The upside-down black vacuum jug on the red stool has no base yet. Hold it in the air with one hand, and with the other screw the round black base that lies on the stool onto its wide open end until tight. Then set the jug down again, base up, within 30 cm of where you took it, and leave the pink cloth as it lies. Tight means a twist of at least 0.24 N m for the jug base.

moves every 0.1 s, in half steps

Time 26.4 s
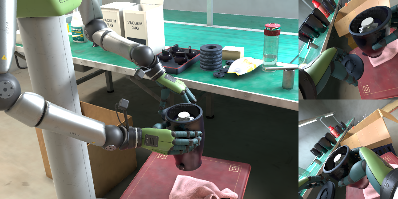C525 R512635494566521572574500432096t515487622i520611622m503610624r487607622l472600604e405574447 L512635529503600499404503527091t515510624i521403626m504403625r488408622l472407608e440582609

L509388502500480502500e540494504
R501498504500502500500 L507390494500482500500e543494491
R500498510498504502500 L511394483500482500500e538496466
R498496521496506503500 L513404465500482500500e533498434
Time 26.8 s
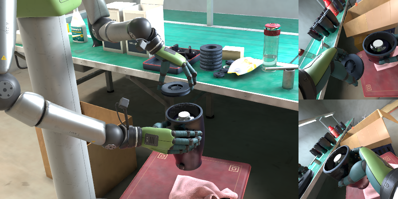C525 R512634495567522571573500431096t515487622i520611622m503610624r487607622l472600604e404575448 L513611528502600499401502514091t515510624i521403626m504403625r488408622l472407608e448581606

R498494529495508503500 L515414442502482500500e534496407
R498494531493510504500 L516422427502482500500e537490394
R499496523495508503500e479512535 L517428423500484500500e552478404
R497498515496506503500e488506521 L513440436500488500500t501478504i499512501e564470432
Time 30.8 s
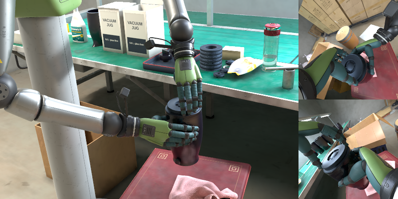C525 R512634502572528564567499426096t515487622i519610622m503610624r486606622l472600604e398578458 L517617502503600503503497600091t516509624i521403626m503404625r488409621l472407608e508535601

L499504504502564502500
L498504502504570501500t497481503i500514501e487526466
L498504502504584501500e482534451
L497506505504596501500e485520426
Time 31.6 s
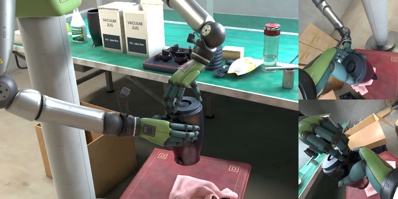C525 R512634502572528564567499425096t514488623i520610622m503610623r487607622l472600604e399578458 L516617502503600499592497538091t516509624i521402625m503403624r488409621l472407608e504537577

Rt499529502r502488502
hold
L501504504504508497500
L501504504504528497500
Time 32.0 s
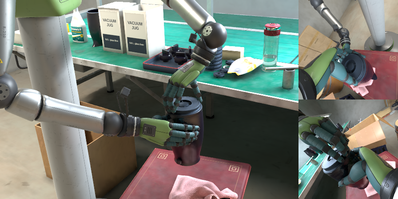C525 R512634502572528564567498425096t514488623i520610622m503610623r487607622l472600604e399578458 L516617502503600500594497535091t515509624i521403625m503403624r488409621l472407608e504537576

L498504502502548498500
L500504500502556500500
L500502500504558499500
L498502500504560497500
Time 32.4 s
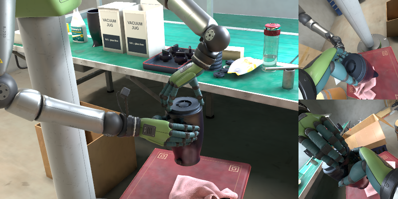C525 R512634502572528563566498425096t514488623i520610622m503610623r487607622l472600604e398578458 L516617502502600499600498499091t514509624i522403625m504403624r488409621l472407608e500536563

L498502500504554497500
L500502500502532498500
L500502500502512498500
hold
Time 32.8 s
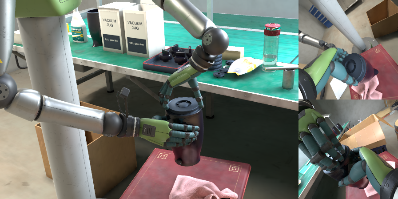C525 R512634502572528563566498425096t514488623i520610622m503610623r487607622l472600604e398578458 L516617502502600498597497475091t514509624i522403625m504403624r488409621l472407608e497535556

Rt501528502m500488501
Lt499487503i499510502m502506501r500502500
L502502500502504502500t500496501i500503500m500502500r500501500
L502500500505502505500t500501500i500499500m500499500r500499500l500499500
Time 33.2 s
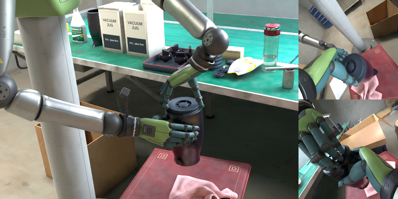C525 R512634502572528564567498425096t514488623i520610622m503610623r487607622l472600604e398578458 L516617502501600499597498474092t515510624i522402626m504403624r488409621l472407608e496535554

Li500499500m500498500r500498500l500499499
Lt499501500i500498500m500497500r500497500l500498499
Lt500501499i500498500m500497500r500497500l500496498
L500500500500492500500t500505497i500495499m500492500r500492500l499491496
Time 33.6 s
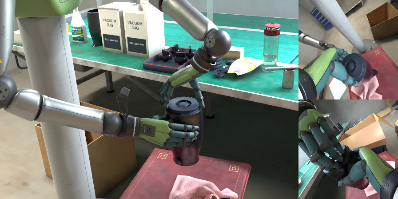C525 R512634502572528564567499426096t515488623i520610622m503609623r487606622l472600604e398578458 L516617502500600501597500474096t515512623i522400625m504400624r488406621l473408608e493534550

L500500500498452500500t500508496i500490497m500488499r500486499l499484491
L502500500498414500500t500506497m500491499r500487498l499486493
L502500502498396502500t500502500i499495498r500490498l499490494
L500498498496392501500t500499501
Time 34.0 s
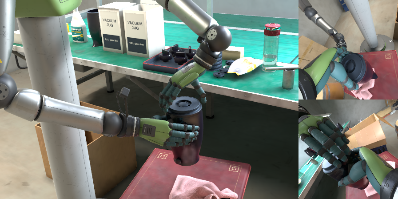C525 R512633502572528564567499426096t515488623i520610622m503609623r487606622l472600604e398578457 L516617502500600501596500527096t515518620i522390622m504390624r488392620l472393601e501539570

L502498500496392499500l500499499e520524637
L502498500496394501500e510514620
L500498500496404501500t500499500
L500500500496416499500
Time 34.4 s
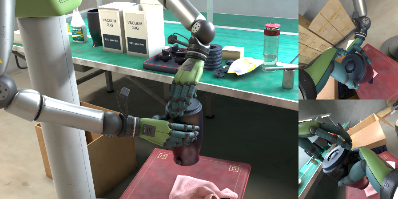C525 R512634502571528564567499426096t515488623i520610622m503609623r487606622l472600604e398578457 L517617502500600500550500587096t515517621i521390622m504390624r488390620l472392600e504543596

L500500500498422498500
L498498498498426500500e491508545
L498498498496430501500e481524535
L498500500496430501500e467542527
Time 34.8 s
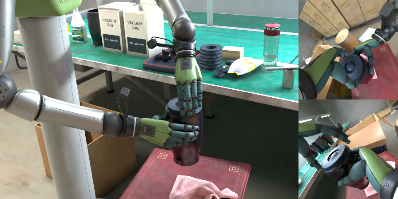C525 R512634502572528564567499426096t515488623i520610622m503609623r487606622l472600604e398578457 L517617502501600499496501600096t515516621i521390622m504390624r488390620l472392600e502545606

Rt498528502i501473506 L500500500498424498500
L502500500500420498500
L502500500500410498500
L502500500498398498500
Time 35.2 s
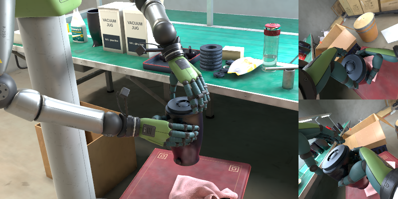C525 R512634501572528564567499426096t515488623i521610622m503609623r487607622l472600604e398578457 L517617502502600499440502580096t515516621i521390622m504390624r488390620l472392600e490559606

L502500502498392498500e426566438
L500500502500392498500e436548417
L500500502502392500500e441536402
L496502501502392500500e458516394
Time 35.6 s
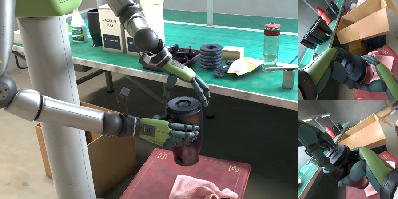C525 R512634502572528564567498426096t515488623i521610622m503609623r487607622l472600604e398578457 L518616502503600499401504513096t515516621i521390622m504390624r488390620l472392600e475571590

L496502501502422500500e486498423
L498500500502466500500
hold
hold
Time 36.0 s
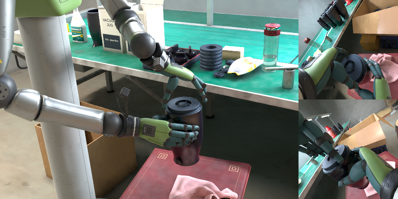C525 R512634502572528564567499426096t515488623i521610622m503609623r487607622l472600604e398578457 L517617503504600501403504478096t515516621i521390622m504390624r488390620l472392600e473570581

L498502502i500502501m500502501r500501501l500501501e507496503
L499504504t500494503i500508503m500507502r500506502l500506504e511494506
Lt500489504i500513503m500513502r500512502l500509506e509496504
Lt500489503m500512501r500512501l501509505
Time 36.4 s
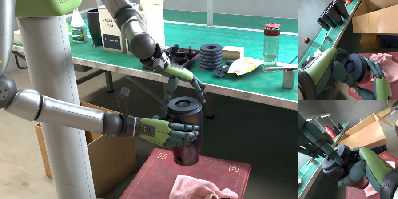C525 R512634502572528564567499426096t515488623i521610622m503610623r487607622l472600604e398578457 L517617503504600501403504478096t515512623i521397625m504396625r488395621l472397603e475570581

Lt500495501i500507500m500511500r500511500l501507503
Lt500499501i500501501m500499500r500505500
L500500500t501491502i500505501m501500500
L500500500500506500500t501482504i500509502m500502500
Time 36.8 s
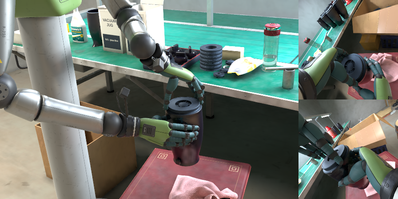C525 R512634502572528564567499426096t515488623i521610622m503610623r487607622l472600604e398578457 L517617503504600501403504478094t515511623i521401626m504401625r488405621l473407608e475570581

L500500498500540500500t501479504i500511502m500504500l499497499e531488541
L502500498502576502500t500477504i500514501m500508500r500501500l499498499e550478573
L502502500502592502500i500515501m501509500r500505500l499501501e552470585
L502502498500596500500t499478504e549464582
